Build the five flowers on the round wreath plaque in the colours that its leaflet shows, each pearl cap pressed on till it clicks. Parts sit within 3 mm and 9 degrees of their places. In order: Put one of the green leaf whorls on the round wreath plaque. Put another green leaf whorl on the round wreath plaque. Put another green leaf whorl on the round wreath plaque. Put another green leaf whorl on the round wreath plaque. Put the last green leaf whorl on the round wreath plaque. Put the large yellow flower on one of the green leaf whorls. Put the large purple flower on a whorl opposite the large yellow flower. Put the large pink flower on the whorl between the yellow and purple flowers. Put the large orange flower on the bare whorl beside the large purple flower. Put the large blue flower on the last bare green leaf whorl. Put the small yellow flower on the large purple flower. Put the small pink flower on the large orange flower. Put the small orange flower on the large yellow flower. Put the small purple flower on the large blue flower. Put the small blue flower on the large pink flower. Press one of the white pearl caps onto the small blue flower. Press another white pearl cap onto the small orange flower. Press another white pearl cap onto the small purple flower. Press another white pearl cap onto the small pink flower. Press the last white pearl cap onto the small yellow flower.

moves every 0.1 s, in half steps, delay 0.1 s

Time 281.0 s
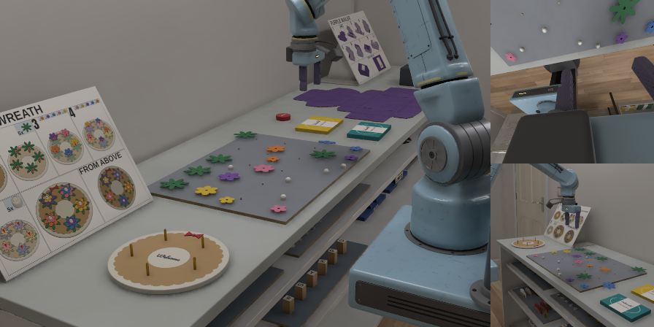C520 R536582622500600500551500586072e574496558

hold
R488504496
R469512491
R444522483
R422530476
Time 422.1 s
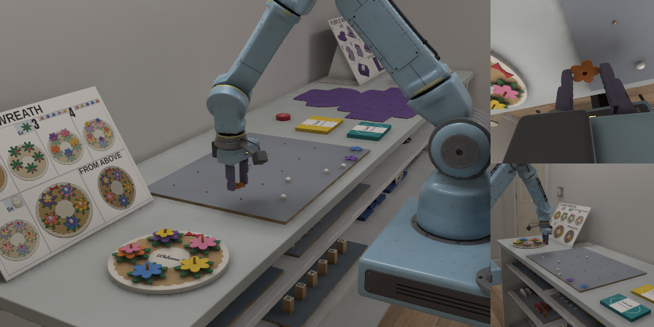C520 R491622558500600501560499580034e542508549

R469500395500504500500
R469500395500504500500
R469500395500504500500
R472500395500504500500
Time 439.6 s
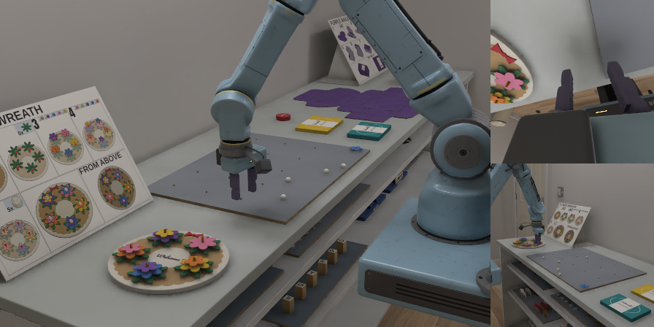C520 R496622552500600501565499576043e543505545

R563500587500498500500
R562500589
R560500587500498500500
R563500587
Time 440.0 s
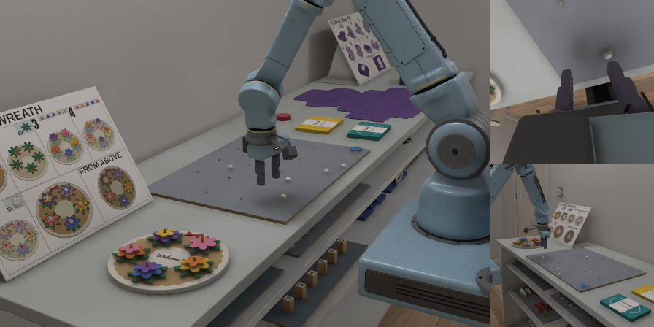C520 R510622570500600501563500577043e552503555

R563500587500498500500
R563500587
R562500589500498500500
R560498587
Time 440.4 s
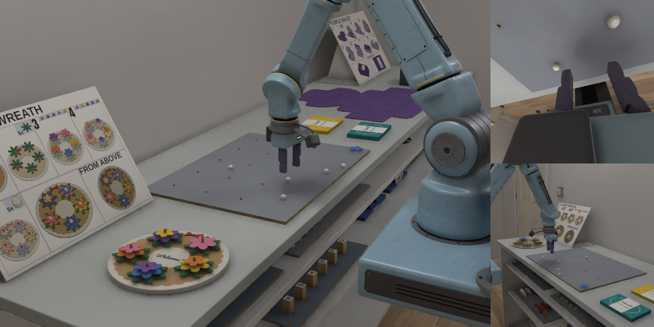C520 R523622589500600500562500578043e561502566

R562500586501498498500
R563500587e548510549
R563500587500498500500e551512549
R563500587
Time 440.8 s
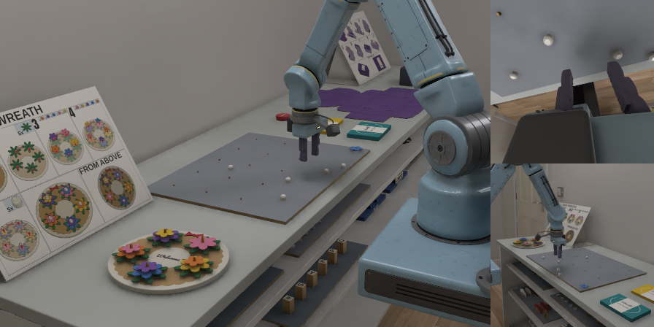C520 R537622608500600500561499579043e571504576

R560500585
R562500589500498500500
R564500590
R562500586
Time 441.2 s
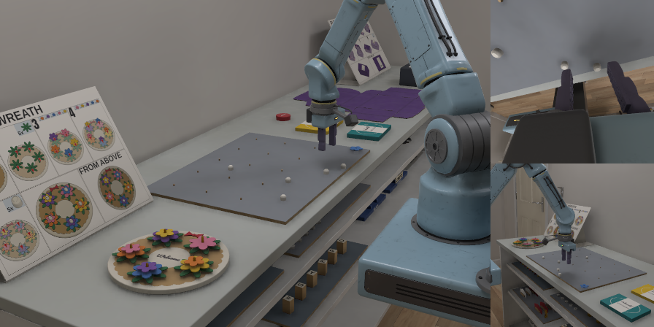C520 R551622627500600500560500580043e581507586

R562502586
R563504587500498500500
R562510586
R557514582
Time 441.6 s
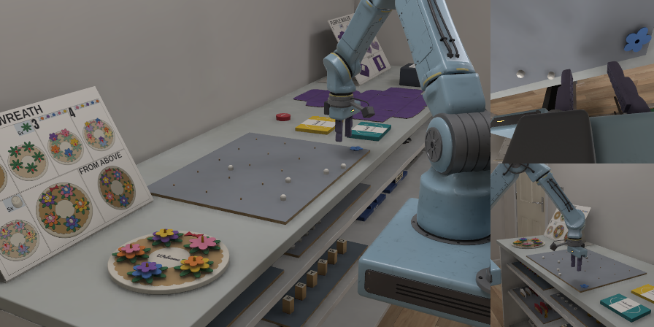C520 R564622646500600499559500581043e589513595

R543520561
R527522537
R512516517
hold
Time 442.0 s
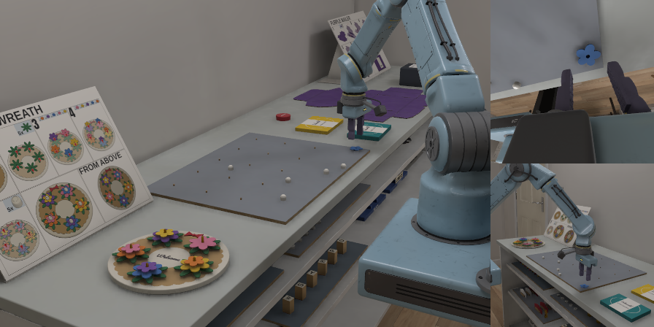C520 R574626659500600499559500581043e595520603

hold
hold
R500514497
R501530496
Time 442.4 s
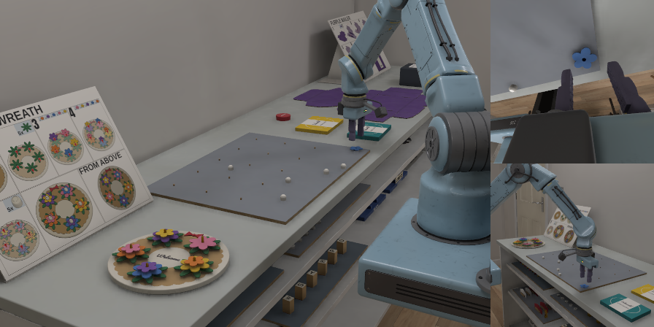C520 R574627660500600500559500581043e595521603

R501534496500502500500
R501528498
R500520500
R500514500
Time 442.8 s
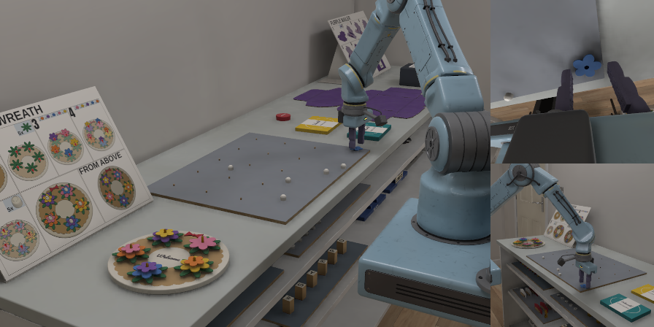C520 R575633659500600500559500580043e594524605

R502506501
R503502503
hold
hold
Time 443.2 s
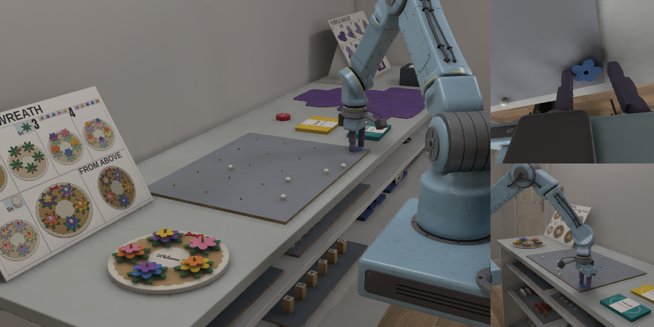C520 R575635659500600500559500580043e594525606

R499500502500500500460
R500500500500500500460
R500500500500500500460
R500500500500500500465
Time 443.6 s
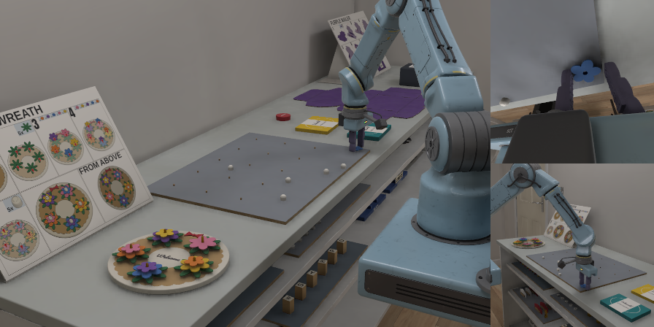C520 R575635660500600500559500580035e594525606

hold
hold
hold
hold
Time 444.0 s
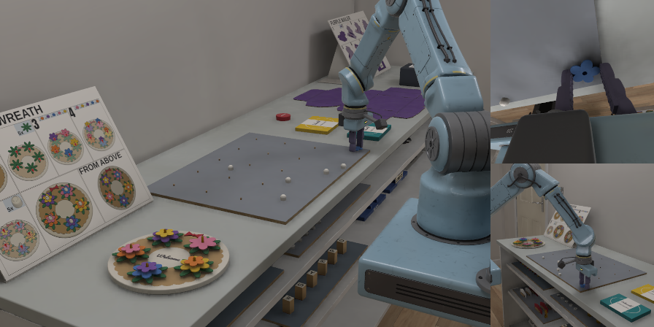C520 R575635660500600500559500580034e594525606

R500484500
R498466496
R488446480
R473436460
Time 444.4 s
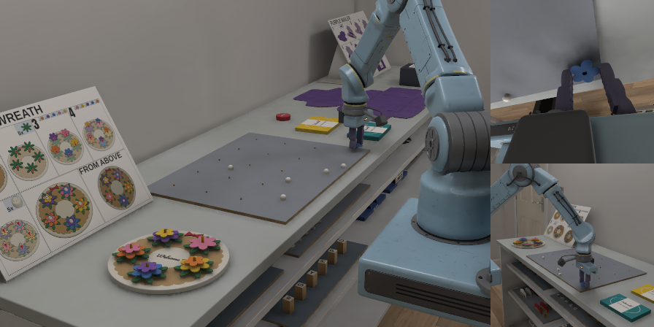C520 R575632659500600500559500580034e594523605

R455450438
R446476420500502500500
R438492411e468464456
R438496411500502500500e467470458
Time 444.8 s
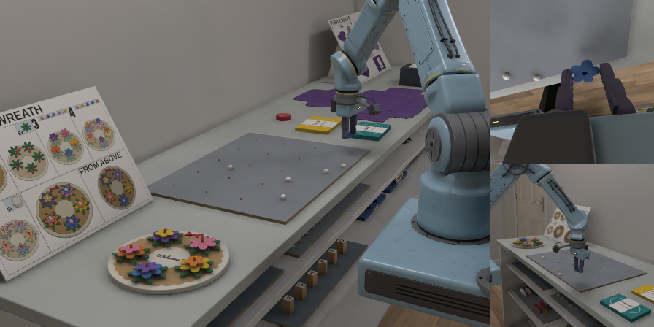C520 R566622647500600500560500580034e590513595

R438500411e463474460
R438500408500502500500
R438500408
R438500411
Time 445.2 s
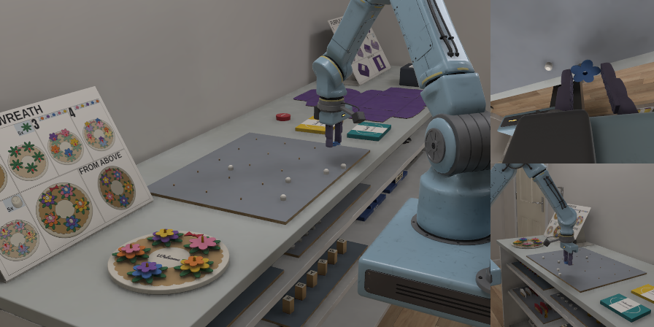C520 R553621627500600501561499579035e582507585

R438500411498502499500
R439500410
R438500411500502500500
R438500411
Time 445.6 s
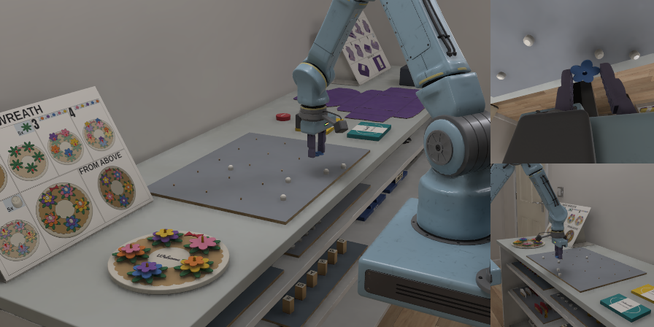C520 R539621608501600501562499578034e572503576

R439500410500502500500
R439500410
R439500410500502500500
R438500411500502500500
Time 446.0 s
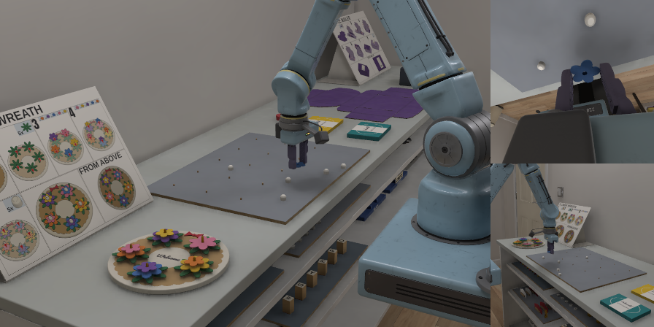C520 R526621589500600501563499577034e562501565

R438500411500502500500
R438500411500502500500
R438502411
R439502410500502500500
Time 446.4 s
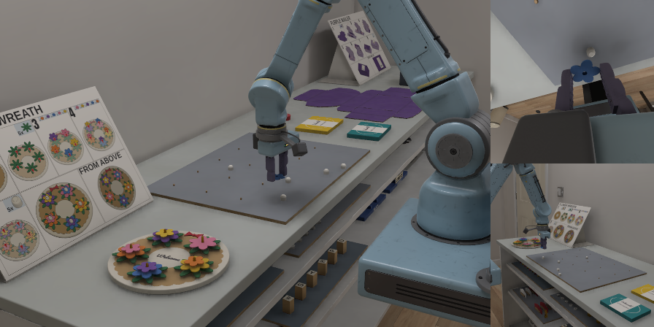C520 R512621569500600502565499576034e553502554

R438500411
R438498411500502500500
R440500413e466516460
R439500410
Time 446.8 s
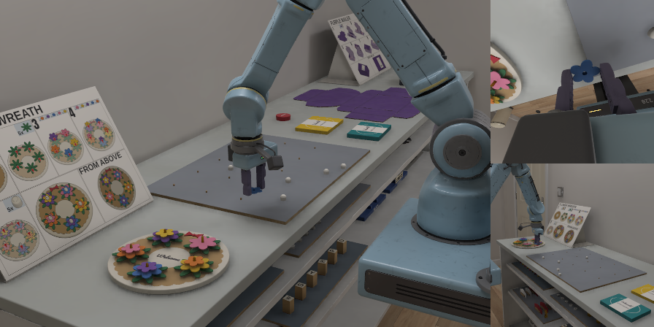C520 R499621550501600502566498575034e545504543

R438500411499502502500
R436500410
R438500411500502500500
R444500416
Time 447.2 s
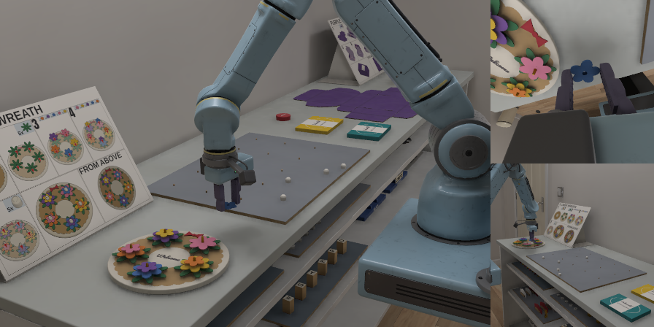C520 R485621531500600502567499575034e537508533

R456502434
R468502454
R483500476
hold
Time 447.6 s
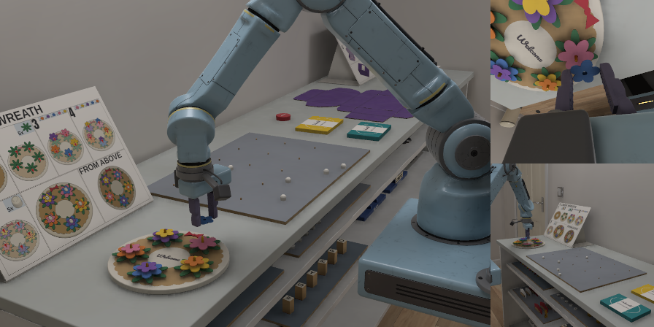C520 R475622516501600502567498574034e531513524

hold
hold
R500514500
R501528498
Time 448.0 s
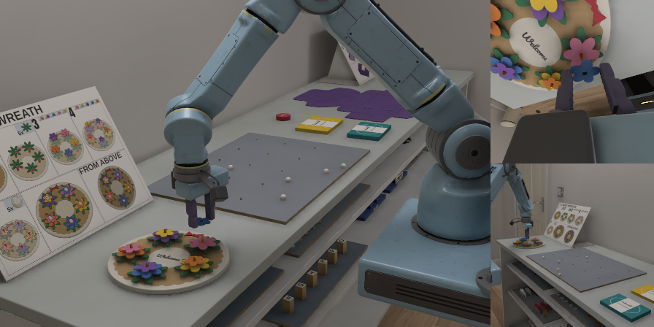C520 R474621515500600502567498574034e531513524

R501530498
R500522500
R500520500
R500518500
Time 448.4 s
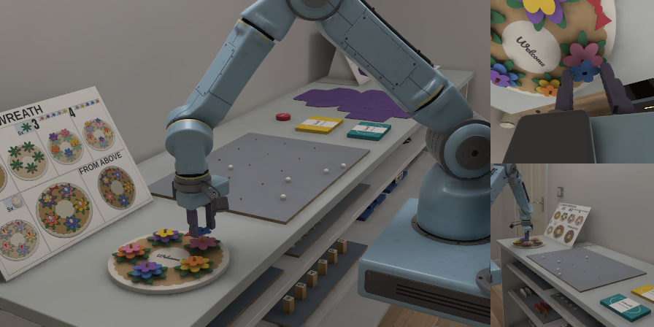C520 R474627515500600502567498574034e529516524

R500516500
R500516500
hold
hold
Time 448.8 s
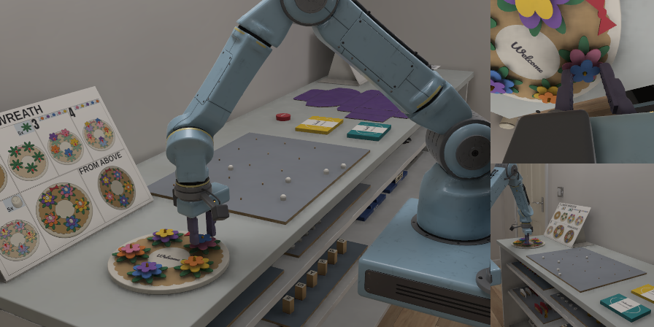C520 R474631515500600502567498574034e527518523

hold
R498500499500500500510
R497500497500500500509
hold
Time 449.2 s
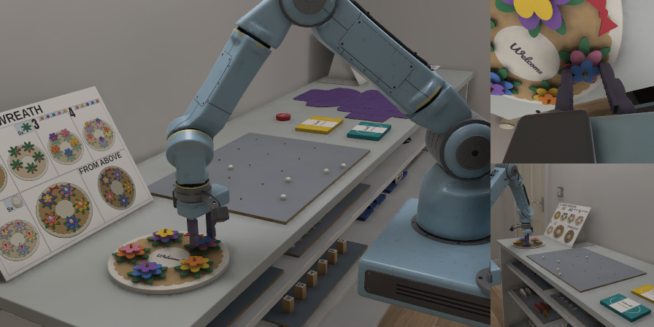C520 R474631515500600502567498574037e526518523

hold
hold
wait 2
R500486500
R503472505500500500480
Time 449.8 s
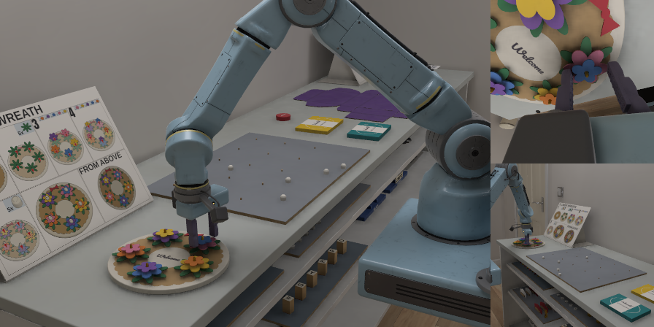C520 R474631515500600502567498574043e526518523

R517462524
R532460544500498500500
R548472562498496499500
R556486574498494499500
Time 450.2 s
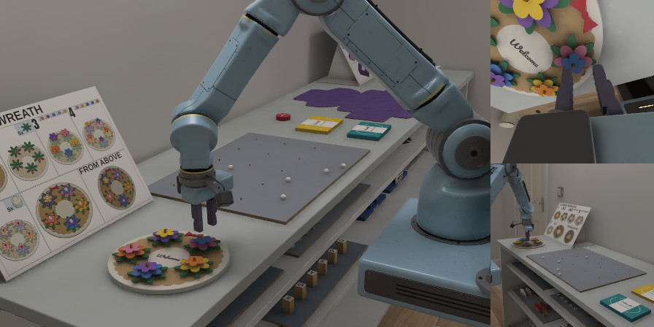C520 R478624520500600502567499575023e532512526

R558496581500492500500
R558498581500492500500
R560500579500492500500
R560500579500492500500
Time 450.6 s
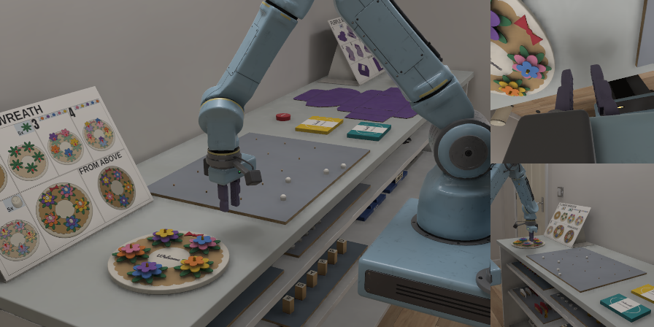C520 R490622536500600501563499578023e540506536

R560500579500492500500
R558500581500492500500
R558502581500492500500
R558504578500492500500
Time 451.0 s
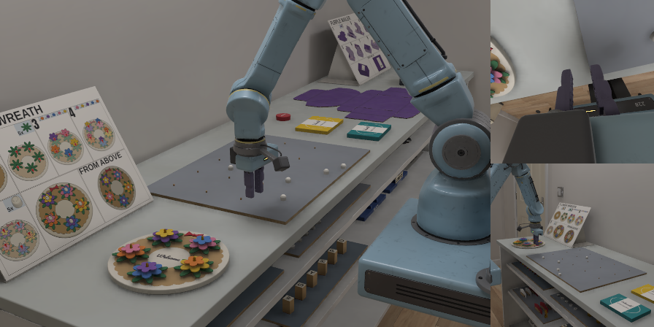C520 R503622553500600501558499582023e548503546

R556508577500492500500
R555512572500494500500
R541518554498496499500
R523522532
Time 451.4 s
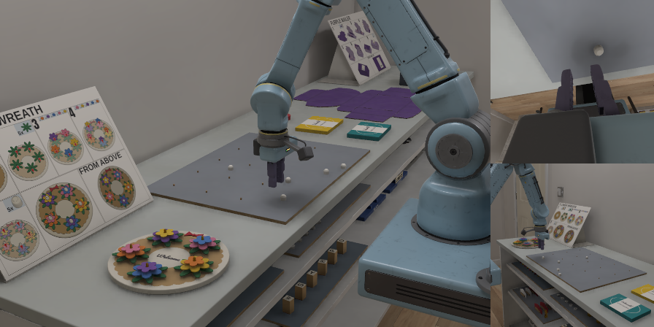C520 R516624570500600500553500585023e554502557

R509514515
R503506505
R502500501502500501500
hold
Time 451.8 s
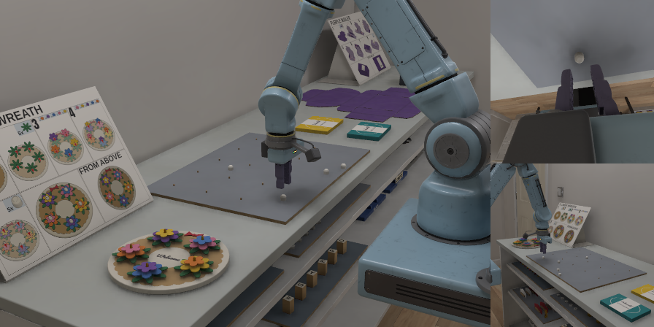C520 R519627574500600500552500585023e554504561

hold
R499516502
R499532502
R499534502
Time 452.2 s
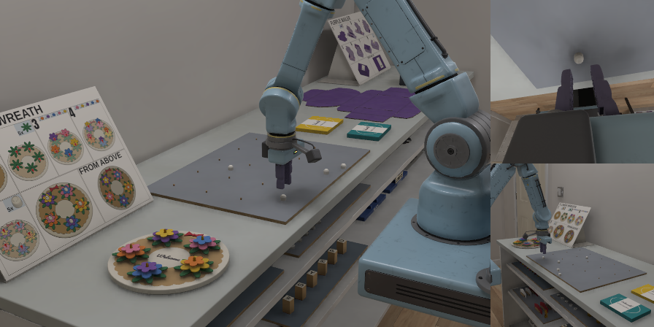C520 R519628574500600500552500585023e554504561

R500526500
R500520500
R500514500
R502506501
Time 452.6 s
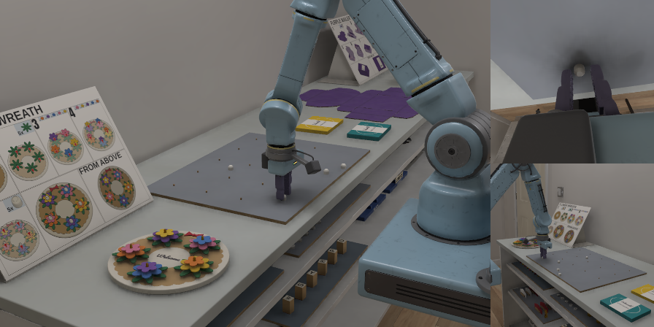C520 R519634575500600500552500585023e549508563

R502502504
hold
hold
R500500500500500500477
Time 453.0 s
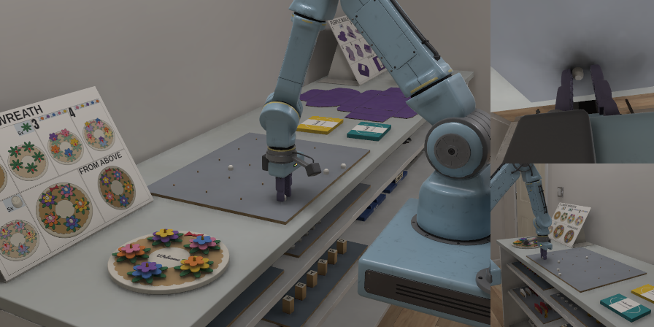C520 R519635575500600500552500585023e548509564

hold
hold
hold
hold
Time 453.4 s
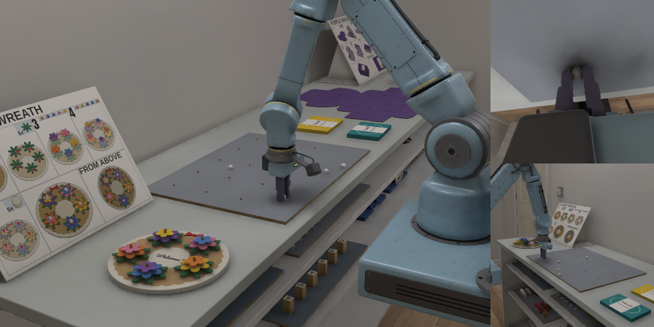C520 R519635575500600500552500585013e548509564

hold
hold
hold
R501484498
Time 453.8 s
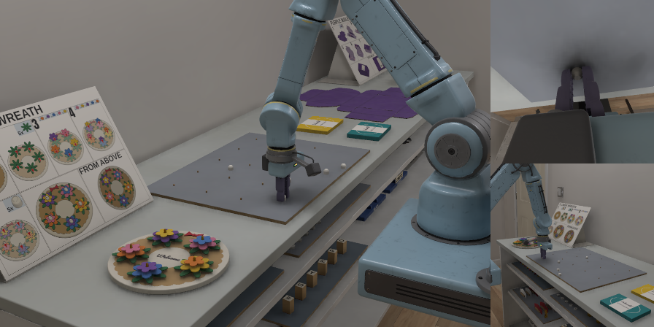C520 R519635575500600500552500585013e548509564

R497464495
R485446477500498500500e533468478
R468440456500494500500
R453456434500492500500
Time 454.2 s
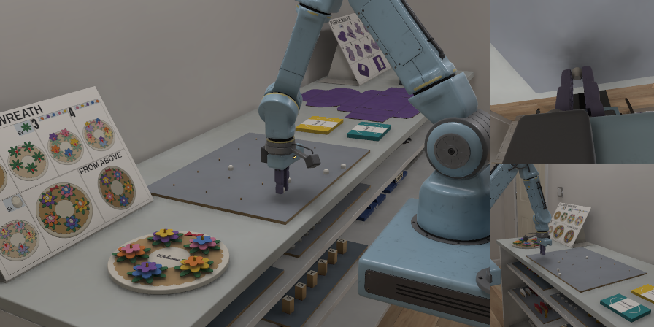C520 R518628573500600500552500586013e553504561

R439478417498490499500
R434494410498488499500
R436500410500488500500
R436500407500486500500
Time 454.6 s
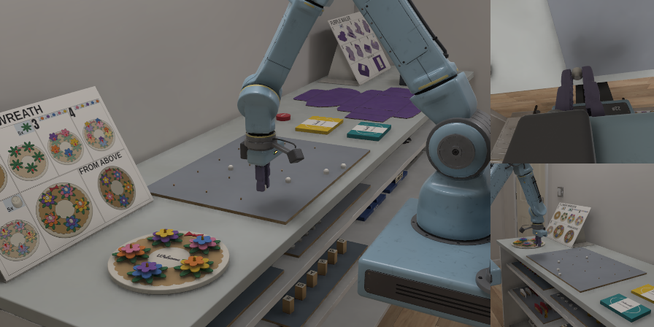C520 R506622557500600500545500589013e550503551

R435502409500486500500
R435500412499488502500
R436500410499488502500
R436500410500488500500
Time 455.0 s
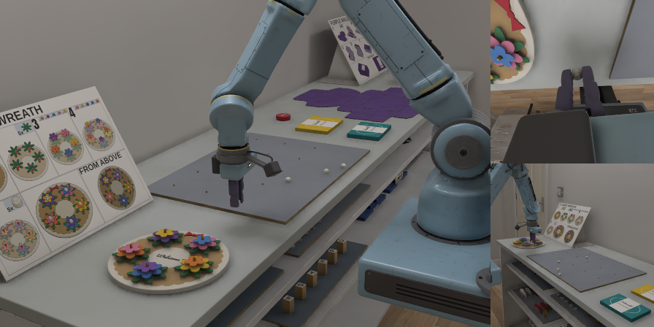C520 R492622537500600500536500593013e541506541

R438502414500490500500
R450500431500492500500
R467500452
R483500476499498502500
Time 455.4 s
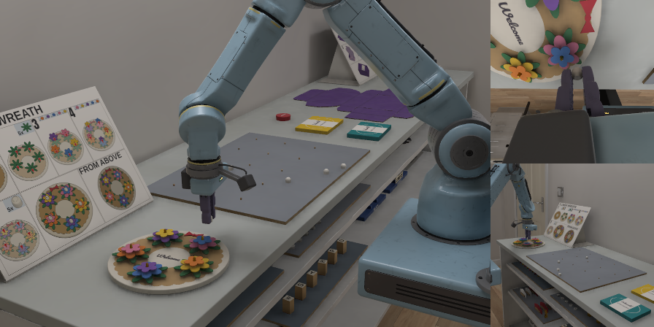C520 R479622519500600500529500596013e533512532

hold
hold
R500500500
R500502500
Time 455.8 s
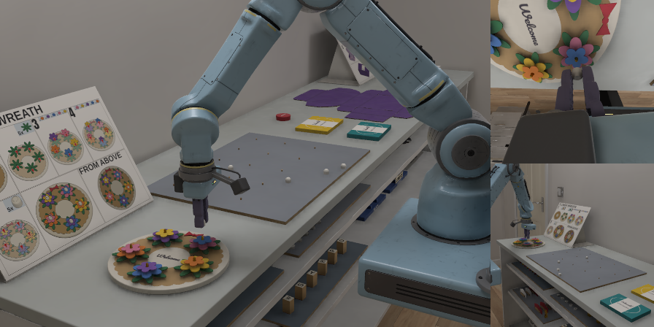C520 R477622516500600500528500596013e532513530

R500514500
R500526500
R500528500
R500520500
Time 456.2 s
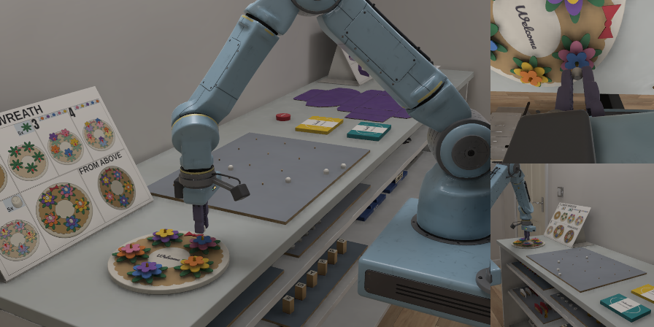C520 R476626516500600500528500596013e530514530

R500516500
R500514500
hold
hold
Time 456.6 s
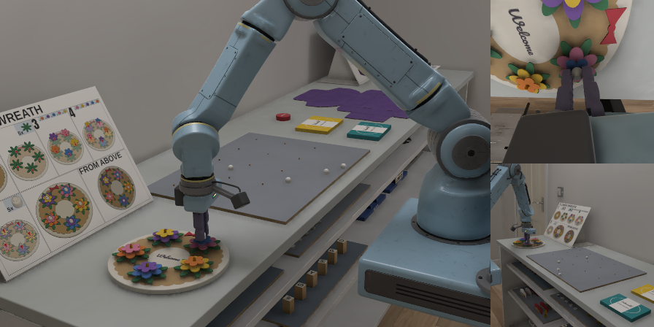C520 R476629516500600500528500596013e528516530

hold
R500506500
R500510500
R500512500
R500514500
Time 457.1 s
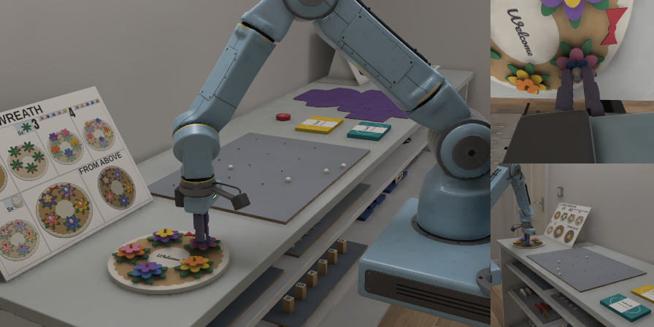C520 R477629516500600500528500596013e528516530

hold
hold
R500508500
R500502500
R500500500
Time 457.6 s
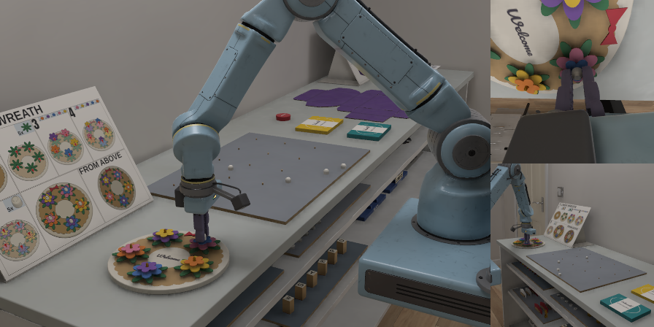C520 R477629516500600500528500596013e528516530

R500496500
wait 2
R500496497500500500510
R498496496500500500509
hold
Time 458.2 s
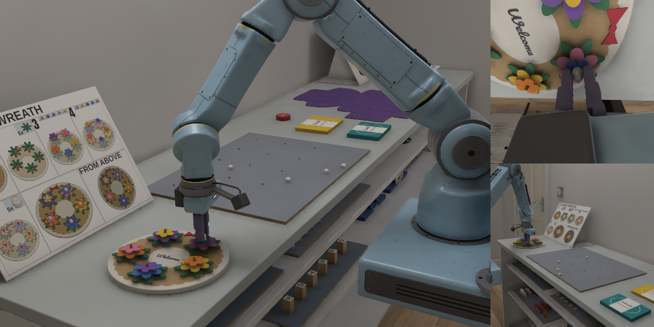C520 R476629516500600500528500596018e528516530

hold
hold
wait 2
R502484501
R505470509
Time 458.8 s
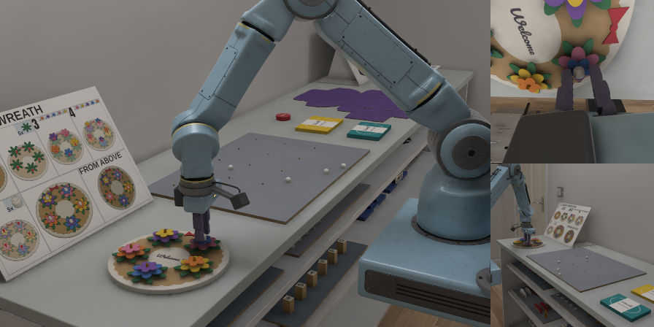C520 R476629516500600500528500596022e528516530

R521466538500502500500
R537474569501504498500
R546484589500506500500
R550494594500508500500e536478557
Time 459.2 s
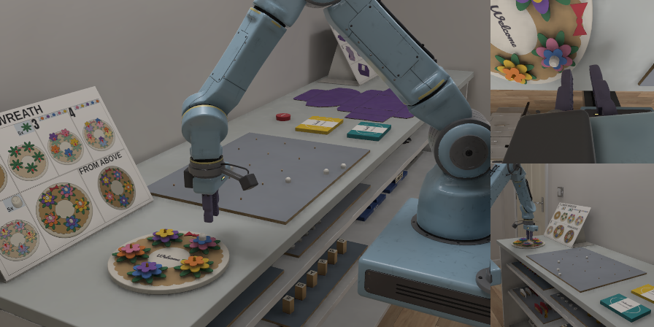C520 R482622526500600500530500595022e534511534

R551500596500510500500
R553502597500510500500
R551500596500510500500
R552500598501510498500
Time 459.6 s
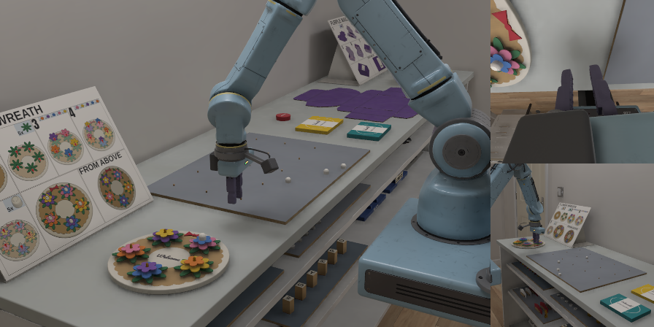C520 R493622547500600500537500593022e542507545

R553500597501512498500
R553500597500512500500
R553500597500512500500
R553500597500512500500
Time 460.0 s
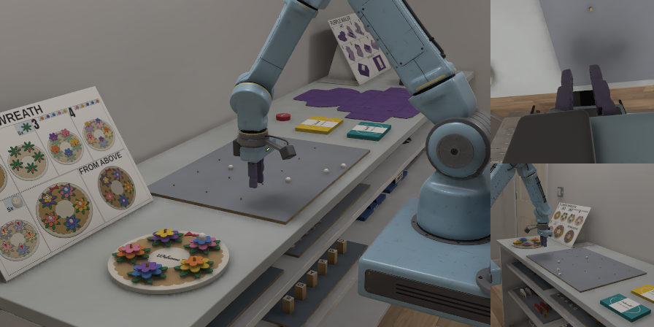C520 R505622568500600500545500589022e550504556

R551500596500510500500
R551504596500510500500
R550508594500510500500
R548512590500508500500
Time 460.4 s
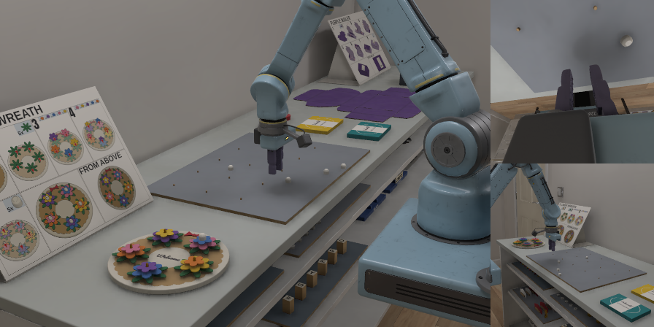C520 R516623588500600500552500586022e557505566

R537518569501506498500
R523522544501504498500
R509516520
hold
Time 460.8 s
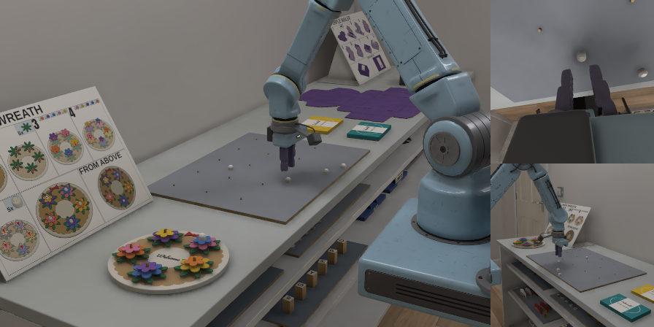C520 R523627602501600500555500584022e561508575

hold
hold
R500516500
R500532500
